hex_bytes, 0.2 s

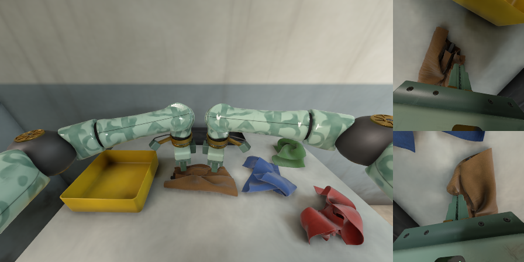R 67 372 343, 1 100 4, -20 4 -98, 2. L -49 372 348, 0 100 4, -15 -4 99, 2. Base. Head 0 32. Camera 1244, 0 52 85, 100 0 0

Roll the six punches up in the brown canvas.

8098247CF8437F37FAFF28047E47CC7AC7D57FEF95800800800800800
